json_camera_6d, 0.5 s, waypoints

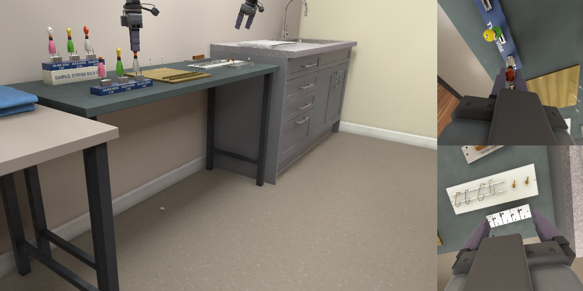R 138 -683 2001, -30 80 52, 61 -26 75, 94. L -320 -375 1338, -3 94 35, -38 -33 86, 21. Base. Camera 1099, 3 -94 -35
{"right": {"position": [0.138, -0.683, 2.001], "rotation": [-0.736, -0.543, 0.405, 0.606, -0.259, 0.752], "gripper": 0.094}, "left": {"position": [-0.320, -0.375, 1.338], "rotation": [-0.925, 0.110, -0.364, -0.379, -0.335, 0.863], "gripper": 0.021}, "base": [0.000, 0.000, 0.000]}

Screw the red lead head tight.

{"right": {"position": [0.138, -0.683, 2.001], "rotation": [-0.736, -0.543, 0.405, 0.606, -0.259, 0.752], "gripper": 0.094}, "left": {"position": [-0.320, -0.375, 1.338], "rotation": [-0.992, -0.069, 0.108, 0.125, -0.344, 0.931], "gripper": 0.000}, "base": [0.000, 0.000, 0.000]}
